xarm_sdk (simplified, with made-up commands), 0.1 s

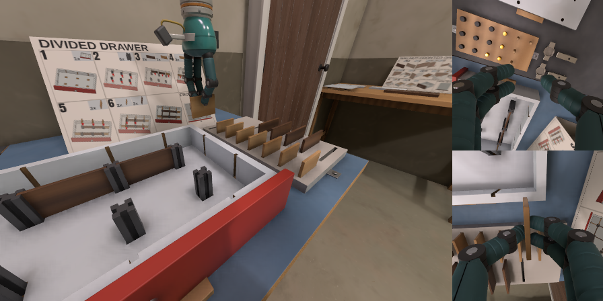R 543 -188 117, 3 0 -100, 99 16 3, 0, tips 0 -9 144, 12 8 146, -12 8 146. L 393 366 234, 0 -1 -100, 91 41 0, 31, tips 0 25 145, 12 -23 147, -12 -23 147. Base. Head -30 30. Camera 186 -46 189, 75 -44 -50, -50 -86 0
right.set_servo_cartesian([543.3, -187.9, 116.7, 178.4, 0.2, 99.0])
right.set_gripper_position(0)
right.move_thumb(0.0, -9.3, 144.3)
right.move_index(11.5, 7.9, 146.0)
right.move_middle(-11.5, 7.7, 146.0)
left.set_servo_cartesian([392.6, 366.3, 234.2, -179.8, 0.3, 114.0])
left.set_gripper_position(207)
left.move_thumb(0.0, 24.6, 145.4)
left.move_index(11.5, -23.3, 146.8)
left.move_middle(-11.5, -23.0, 146.7)
base.move(0.0, 0.0, 0.0)
head.move(-30.3, 30.0)

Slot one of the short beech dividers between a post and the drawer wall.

right.set_servo_cartesian([511.2, -156.3, 118.6, 178.1, -0.2, 99.0])
right.move_thumb(0.0, 10.9, 132.7)
right.move_index(11.5, -9.1, 138.0)
right.move_middle(-11.5, -9.3, 138.0)
left.set_servo_cartesian([392.6, 366.3, 234.3, -179.9, 0.3, 114.0])
left.set_gripper_position(210)
left.move_thumb(0.0, 25.1, 145.4)
left.move_index(11.5, -24.3, 146.8)
left.move_middle(-11.5, -24.0, 146.6)
base.move(0.1, -0.1, 0.0)
head.move(-30.2, 30.0)
